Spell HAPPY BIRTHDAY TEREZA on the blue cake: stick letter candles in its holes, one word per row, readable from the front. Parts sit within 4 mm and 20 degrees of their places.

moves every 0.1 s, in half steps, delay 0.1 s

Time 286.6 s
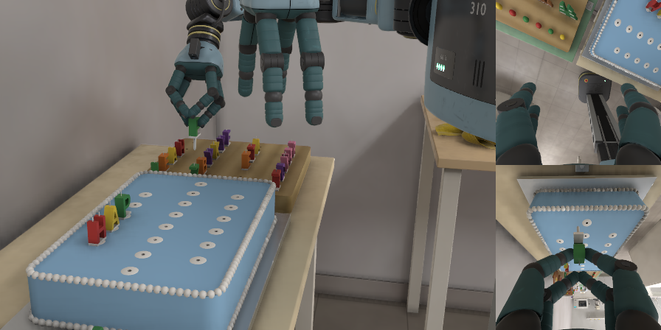C518 R474563514489581442598499480007t518489630i519513630m481505628r481495628e542518596 L507530404500600500480500598112t519566631i519434631m481434631r481566631e572488366

R430500374e399498404
R432502378e408500401
R437508386e422504400
R447520403e436506408
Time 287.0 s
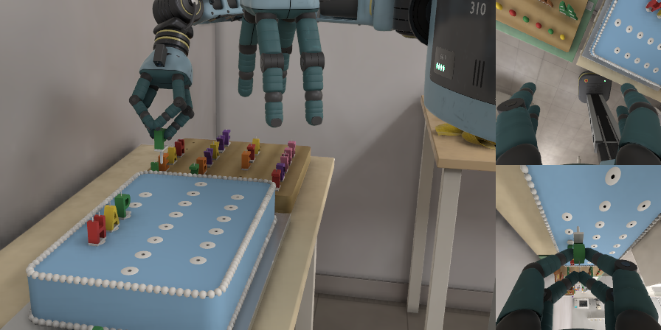C518 R462563495489581442598499480007t518489630i519513630m481505628r481495628e525517582 L507530404500600500480500598112t519566631i519434631m481434631r481566631e572488366

R459532424
R473538451t500517492
R487536475
R495526491
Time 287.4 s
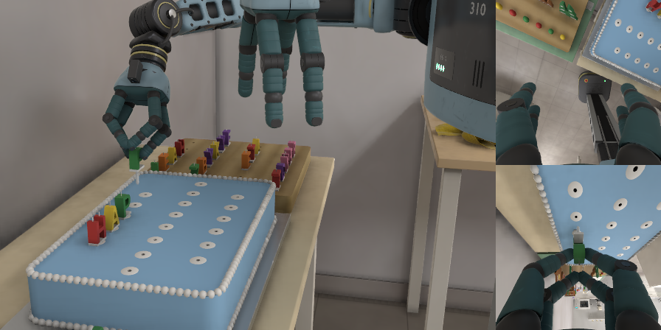C518 R455568483489581442598499480007t518489630i519513630m481505628r481495628e516519569 L507530404500600500480500598112t519566631i519434631m481434631r481566631e572488366

hold
hold
hold
hold
hold
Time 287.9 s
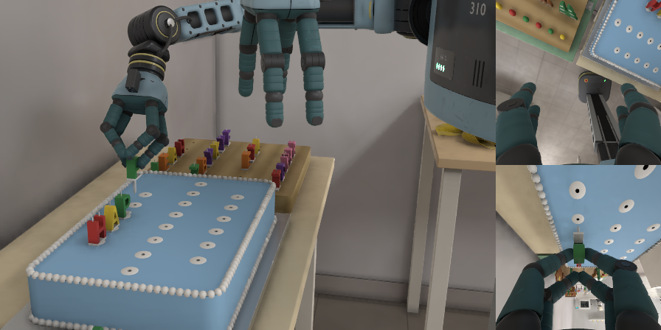C518 R454570482488581442598500480007t518489630i519513630m481505628r481495628e515520568 L507530404500600500480500598112t519566631i519434631m481434631r481566631e572488366

hold
Rm500479487r500521487
R504498502
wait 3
R503514501
R501526502
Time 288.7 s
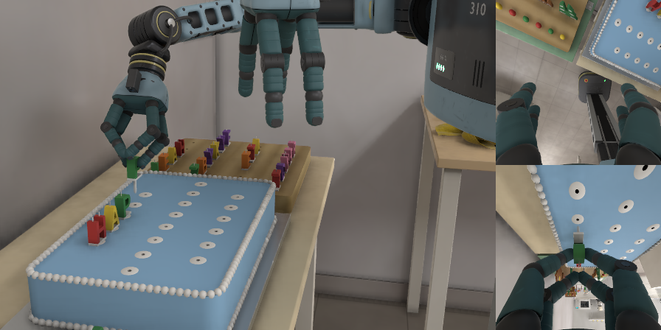C518 R454570482488581442598500480007t518489630i519513630m481505628r481495628e516520568 L507530404500600500480500598112t519566631i519434631m481434631r481566631e572488366

R501532497
R500528493
R501522495
R503516501
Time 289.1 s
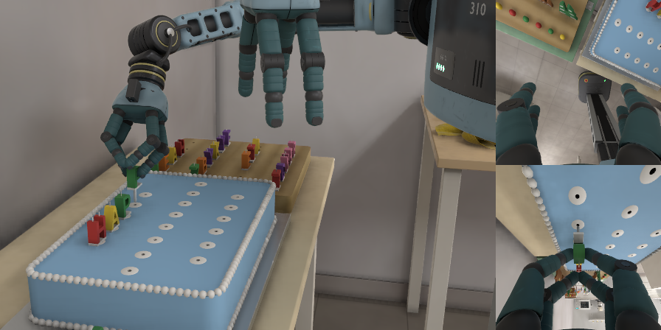C518 R454575482488581442598500480007t518489630i519513630m481505628r481495628e515522567 L507530404500600500480500598112t519566631i519434631m481434631r481566631e572488366

R502510503
hold
hold
hold
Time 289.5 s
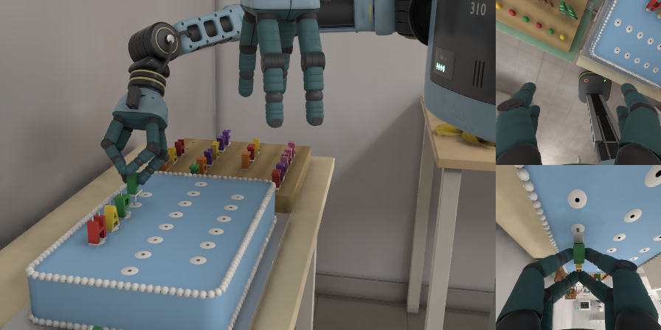C518 R454577482488581442598500480007t518489630i519513630m481505628r481495628e515523567 L507530404500600500480500598112t519566631i519434631m481434631r481566631e572488366

R503516501
R503530501
R503536501
R503528501t500512495i500477488m500484491r500516491
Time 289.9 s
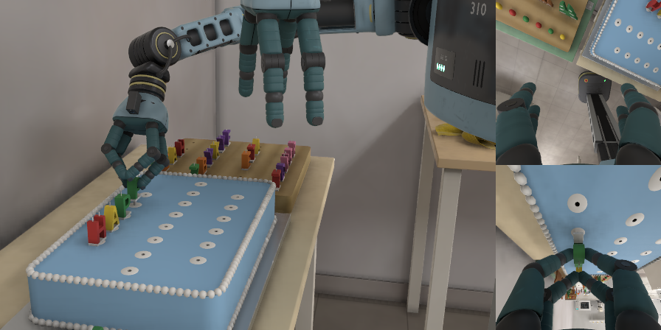C518 R454580482488581442598500480007t518489630i519513630m481505628r481495628e515524567 L507530404500600500480500598112t519566631i519434631m481434631r481566631e572488366

R503514501t500504498i500492496m500494497r500506497
R503502501t500499500i500501500m500501500r500499500
R503498501t500497500i500504500m500503500r500497500
R503494501t500496500i500505500m500505500r500495500
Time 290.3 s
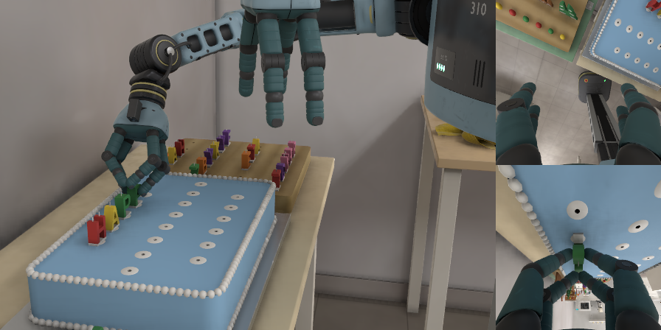C518 R454582482488581442598500480011t518487630i519514630m481507629r481494629e515525566 L507530404500600500480500598112t519566631i519434631m481434631r481566631e572488366

R502476499t500494500i500506500m500508501r500491501
R503454505i500503501m500509502r500491502
R510438529t500497501r500492502
R520436560m500505502
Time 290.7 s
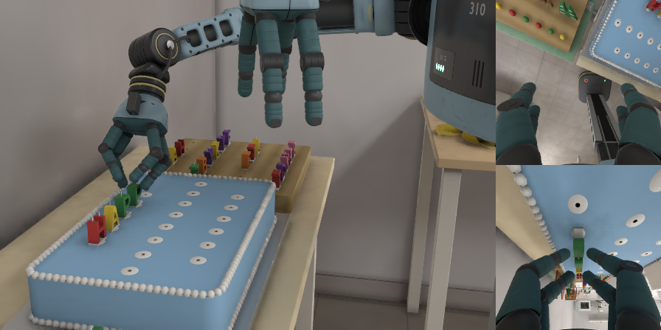C518 R454578482488581442598500480022t518481630i519519631m481515630r481485630e515524567 L507530404500600500480500598112t519566631i519434631m481434631r481566631e572488366

R527452593m500503501r500497501
R532474616
R535490628r500498500
R538502634m500501500
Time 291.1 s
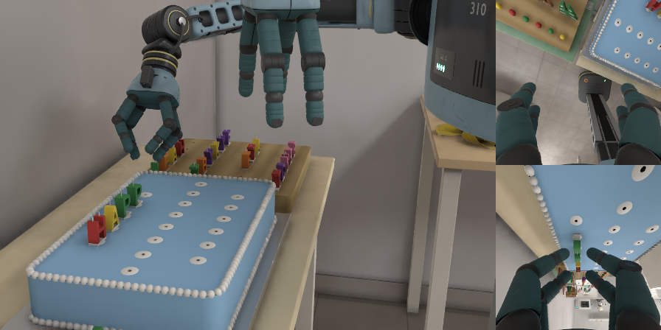C518 R458571497487581442598500479022t518481631i519519631m481518631r481482631e521521577 L507530404500600500480500598112t519566631i519434631m481434631r481566631e572488366

R538506634r500499500
R539508633
R539508633
R539508635
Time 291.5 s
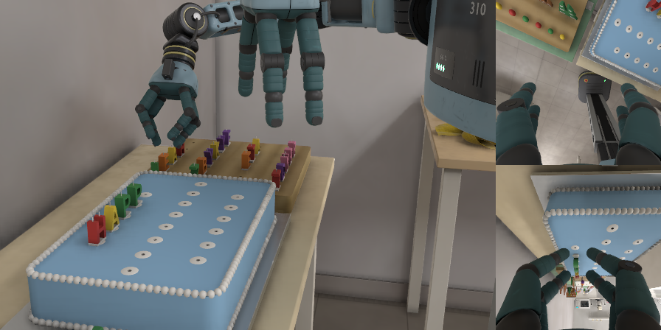C518 R464571518487581442598500479022t518481631i519519631m481519631r481481631e534521590 L507530404500600500480500598112t519566631i519434631m481434631r481566631e572488366

R539508635
R539508635
R539514633
R537520629
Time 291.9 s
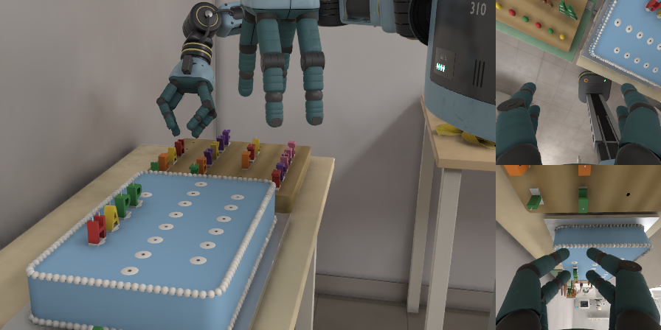C518 R470573540487581442598500479022t518481631i519519631m481519631r481481631e547520598 L507530404500600500480500598112t519566631i519434631m481434631r481566631e572488366

R535530621
R532540612
R528546590
R521548571
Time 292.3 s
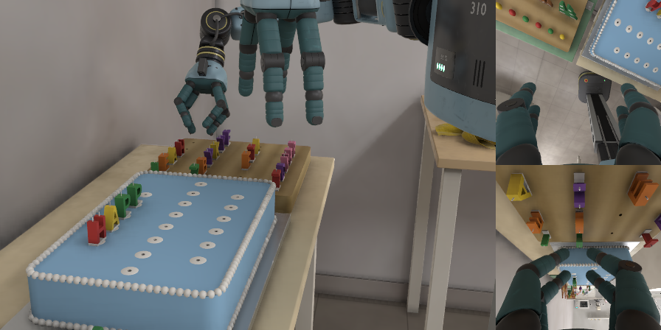C518 R476578559488580442598500480022t518481631i519519631m481519631r481481631e556518602 L507530404500600500480500598112t519566631i519434631m481434631r481566631e572488366

R516540551
R512532535
R509520518
hold
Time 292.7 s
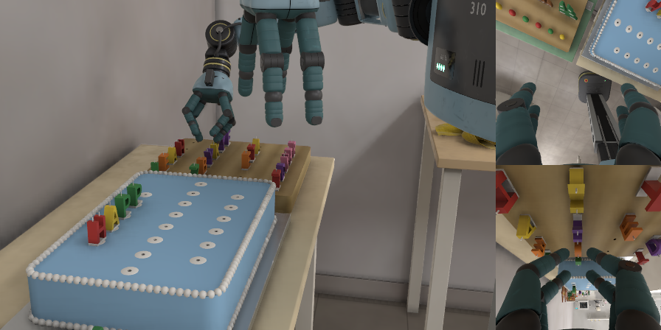C518 R478585568488580442598500480022t518481631i519519631m481519631r481481631e558518603 L507530404500600500480500598112t519566631i519434631m481434631r481566631e572488366

hold
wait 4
R502498496
hold
hold
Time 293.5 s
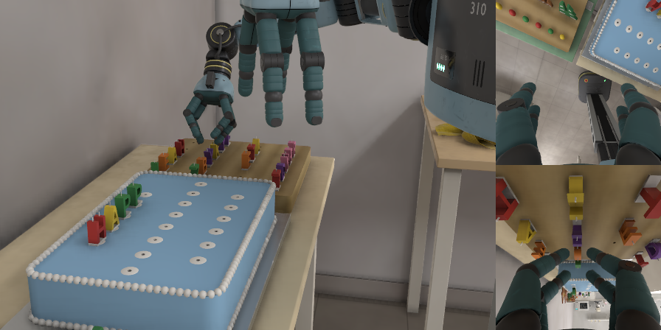C518 R478586568488581442598500480022t518481631i519519631m481519631r481481631e558519603 L507530404500600500480500598112t519566631i519434631m481434631r481566631e572488366

hold
R500514500
R498528501
R498538501
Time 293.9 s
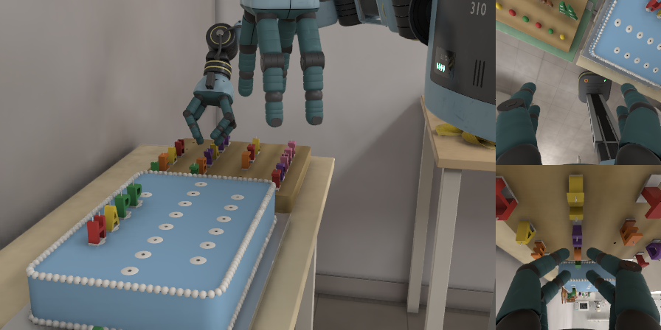C518 R478587568488581442598500480022t518481631i519519631m481519631r481481631e558519603 L507530404500600500480500598112t519566631i519434631m481434631r481566631e572488366

R500538500t500505500i500495500m500495500r500505500
R502528499
R503516498t500505500i500495500
Rt500505500i500495500m500495500r500505500
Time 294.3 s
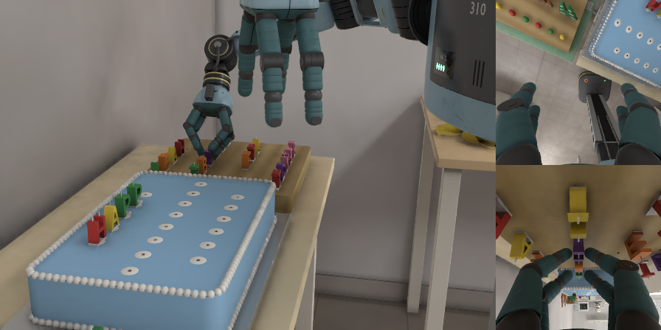C518 R478593569488581442598500480014t518485631i519515631m481515631r481484631e556520602 L507530404500600500480500598112t519566631i519434631m481434631r481566631e572488366

Rt500502500i500498500m500498500r500502500
R502500499t500511495i500482492m500483493r500517493
R502496499t500521488i500468480m500470482r500530482
R502476499t500524486i500464476m500468478r500532478
